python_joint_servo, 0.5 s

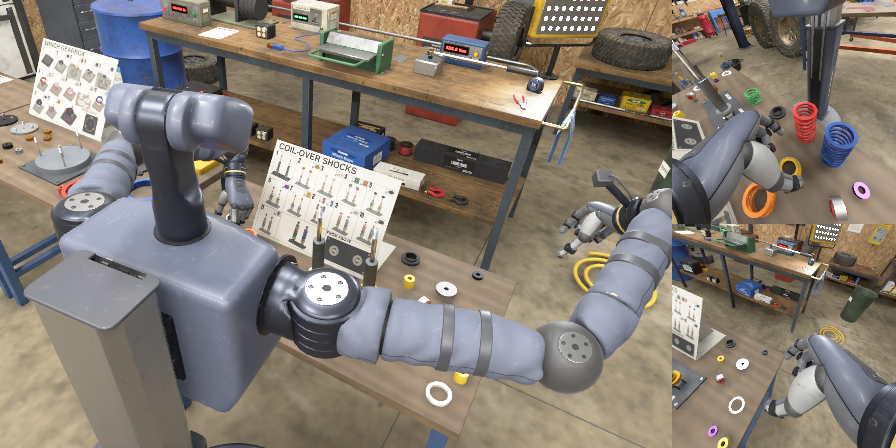R joints 94 83 -71 66 113 -81 -6, 501 -561 1123, -1 45 -89, 100 0 -1, 48, tips 15 3 124, 15 89 125, 6 44 74, -10 40 66, -22 39 59. L joints 87 37 -107 64 131 -99 -89, 480 257 888, -38 23 -90, 51 86 0, 49, tips 15 -3 125, 15 -90 126, 6 -44 74, -10 -40 66, -21 -39 59. Torso joints 671. Base. Camera -372 -400 1687, 75 29 -60, 39 -92 5
right.servo_j([1.638, 1.446, -1.233, 1.148, 1.976, -1.413, -0.105])
right.gripper.move(0.048)
right.move_thumb(0.015, 0.003, 0.124)
right.move_index(0.015, 0.089, 0.125)
right.move_middle(0.006, 0.044, 0.074)
right.move_ring(-0.010, 0.040, 0.066)
right.move_little(-0.022, 0.039, 0.059)
left.servo_j([1.511, 0.647, -1.859, 1.111, 2.292, -1.734, -1.548])
left.gripper.move(0.049)
left.move_thumb(0.015, -0.003, 0.125)
left.move_index(0.015, -0.090, 0.126)
left.move_middle(0.006, -0.044, 0.074)
left.move_ring(-0.010, -0.040, 0.066)
left.move_little(-0.021, -0.039, 0.059)
torso.move(0.671)
base.move(0.000, 0.000, 0.000)

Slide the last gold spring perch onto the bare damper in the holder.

right.servo_j([1.635, 1.448, -1.235, 1.151, 1.979, -1.409, -0.106])
right.move_little(-0.021, 0.039, 0.059)
left.servo_j([1.380, 0.512, -1.894, 0.933, 2.231, -1.706, -1.701])
left.move_middle(0.006, -0.043, 0.074)
left.move_ring(-0.010, -0.040, 0.067)
left.move_little(-0.021, -0.039, 0.060)
torso.move(0.672)
